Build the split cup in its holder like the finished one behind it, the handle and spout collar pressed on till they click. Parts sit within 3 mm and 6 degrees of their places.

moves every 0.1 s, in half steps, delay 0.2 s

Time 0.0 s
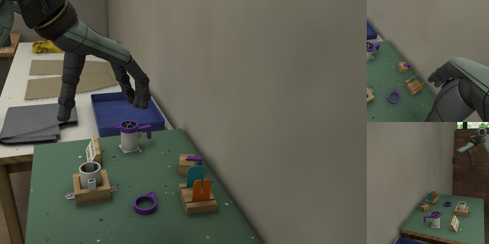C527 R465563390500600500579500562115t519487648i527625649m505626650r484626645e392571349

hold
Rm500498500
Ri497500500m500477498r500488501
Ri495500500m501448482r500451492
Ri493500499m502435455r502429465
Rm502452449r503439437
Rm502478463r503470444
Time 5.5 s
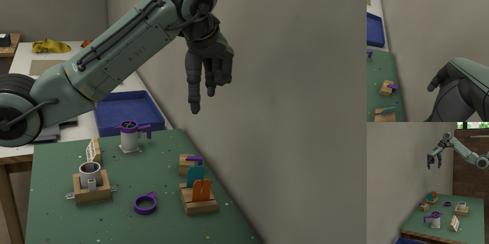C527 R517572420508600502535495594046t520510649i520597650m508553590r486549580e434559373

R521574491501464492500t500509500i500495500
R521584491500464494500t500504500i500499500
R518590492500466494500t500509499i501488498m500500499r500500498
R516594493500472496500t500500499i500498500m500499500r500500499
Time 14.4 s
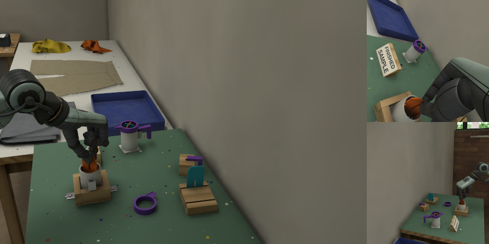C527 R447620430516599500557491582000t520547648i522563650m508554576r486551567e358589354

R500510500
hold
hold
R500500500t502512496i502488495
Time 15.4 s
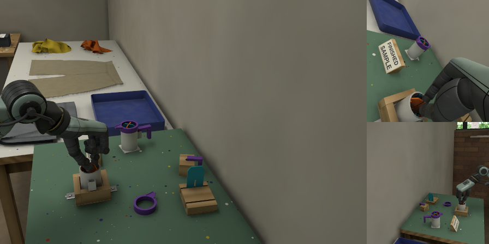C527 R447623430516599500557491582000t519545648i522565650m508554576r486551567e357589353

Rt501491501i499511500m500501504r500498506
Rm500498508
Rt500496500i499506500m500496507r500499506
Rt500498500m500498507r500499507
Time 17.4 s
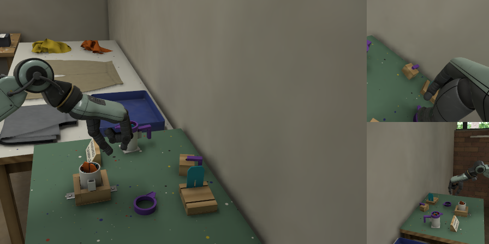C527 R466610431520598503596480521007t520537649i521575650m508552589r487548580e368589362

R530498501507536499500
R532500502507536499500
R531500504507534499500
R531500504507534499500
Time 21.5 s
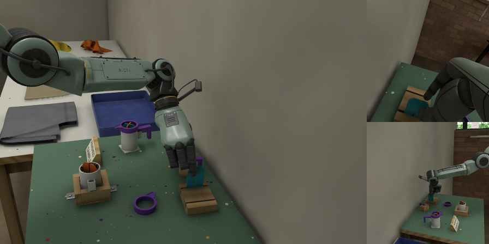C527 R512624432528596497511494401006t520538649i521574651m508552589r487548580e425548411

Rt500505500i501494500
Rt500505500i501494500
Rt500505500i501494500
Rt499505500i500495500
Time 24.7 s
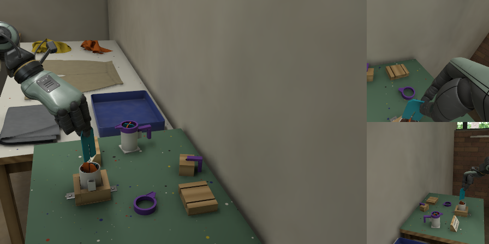C527 R443598427524596516580490440000t519548648i523563650m508554576r487551568e367589366

R500500500
hold
R500500500501502503500
R500502500503508503500
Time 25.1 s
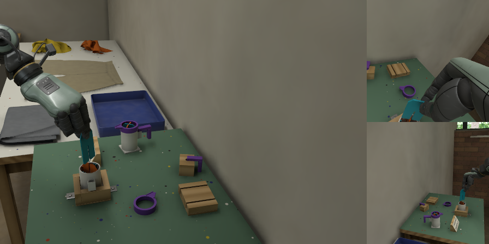C527 R443599427524596516580490440000t520548648i523563650m508554576r487551568e367589366

R500506500502510505500
R500508500500510504500
R500508500501508503500
R500510500
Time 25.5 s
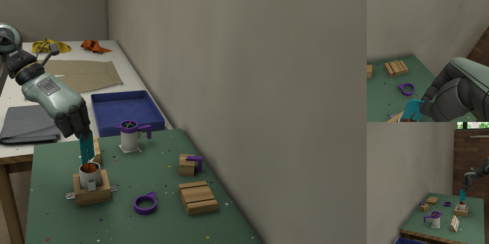C527 R443600427522596516576493435000t520548648i523563650m508554576r487551568e368589368

R500512500
R500512500
R500510500t506524490
R500510500
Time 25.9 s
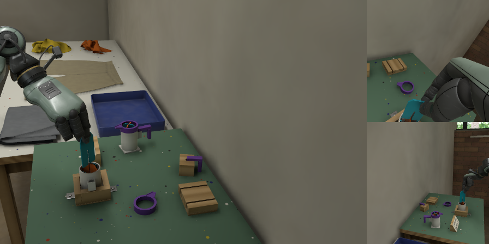C527 R443603427522596516575494434000t520548648i523563650m508554576r487551568e368589367

R500510500
R500508500
R500504500
R503504499
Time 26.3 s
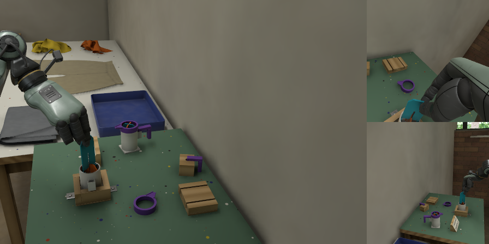C527 R443605427522596516575494434000t520547648i523563650m508554576r487551568e368589366

R503506499
R500508500
R498508499
R498506499
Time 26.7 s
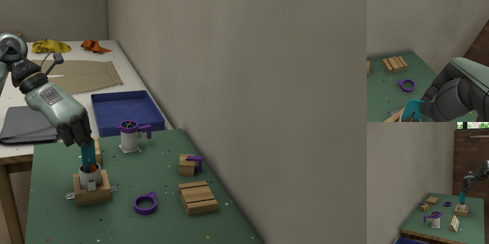C527 R444606427522596516575494434000t520547648i523563650m508554576r487551568e368589366

R500504500
hold
hold
R500502500
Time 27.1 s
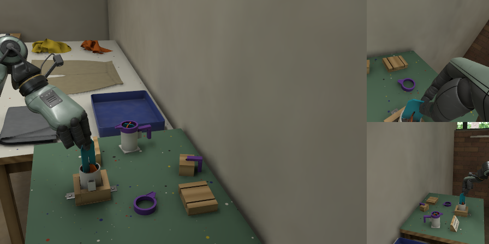C527 R444607427522596516575494434000t520547648i523563650m508554576r487551568e367589365

R500516500
R500530500
R498542499
R500548500
R500544500
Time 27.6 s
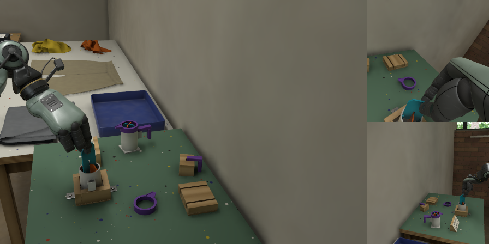C527 R444612427522596516575494434000t520547648i523563650m508554576r487551568e366589363

R500536500
R500526500
R498520499t507525490
hold
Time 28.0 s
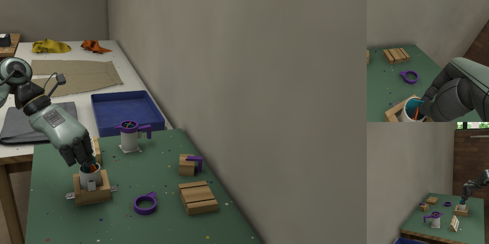C527 R444621427522596516575494434000t520547648i523563650m508554576r487551568e365589361

R500502500
hold
hold
Rt503513496i501488496
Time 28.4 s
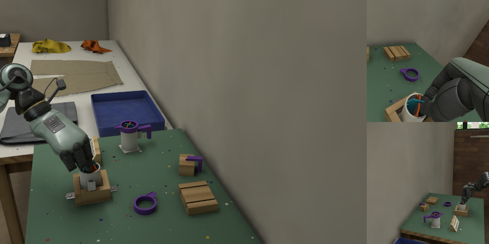C527 R443623427522596516575494434000t520548648i523563650m508554576r487551568e365589361

Rt499500500i500499500
Rt500499500i500501500
hold
Rt501500499i500500499
Rt501499500i500501500
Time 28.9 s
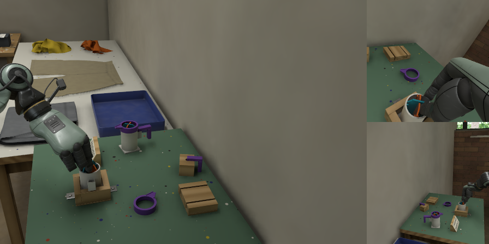C527 R443623427522596516575494434000t519545649i523565651m508554576r487551568e365589361

Rt501495500i500505500m500500501r500500501
Rt501490500i499511499m500499506r500498505
Rt500491500i498510499m500498509r500499506
Ri498507500m500498509r500499506
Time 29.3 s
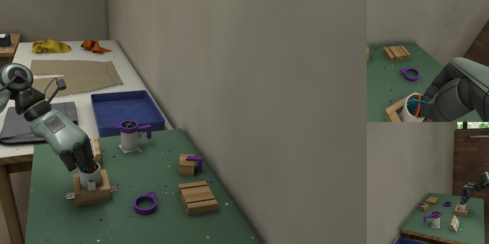C527 R443623427522596516575494434000t520543648i523567650m508554577r486551568e365589361

Rt499494501i497506501m500498505r500499506
Rt499497501i498505501m500501505r500498506
Rt500502500i500499500
Rt500510498i501490498m500501499r500500499
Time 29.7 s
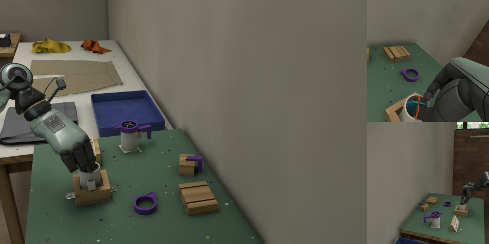C527 R443623426522596516575494434007t520538648i521576650m508551587r487549577e365589361

Rt501517495i503482495m500500496r500500496
Rt501516495i503483494
R499490502t499492502i499503501m500500503r500500503
R501468503t499486504i498511503m500500503
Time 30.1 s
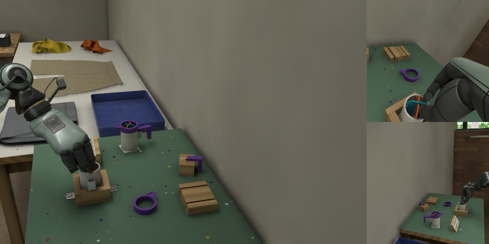C527 R443623426522596516575494434000t520548646i522567648m508552586r487549576e365589361

R509456504498492499500t499485504i498512504
R524454510492480499500t500494501i499504501m500501501
R535462514488472497500t500501500i500499500
R543476517489468495500
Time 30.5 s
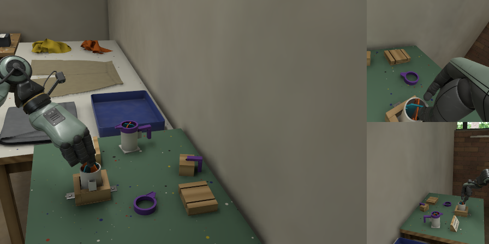C527 R445616427521596515578493438011t519535649i520577651m508552588r487549580e366589363

R544488518489466495500
R543494517489464495500
R540498519492464494500
R540502519492466494500
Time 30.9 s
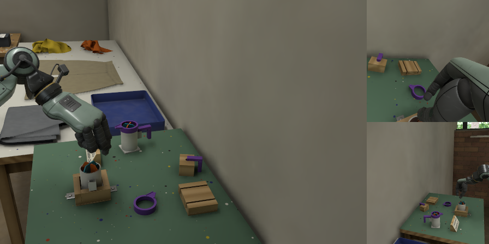C527 R454611431520597512591486460008t519537649i521575651m508553589r487549580e368589365

R543502517489466495500
R543504517489466495500
R542506519490466494500
R542506519490464494500
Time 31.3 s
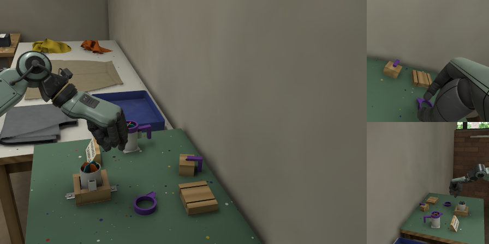C527 R465611435520598508598480491008t519537649i521575651m508553589r487549580e371589367

R540506519491464496500
R540506519491466496500
R543508517489466495500
R543508517489466495500
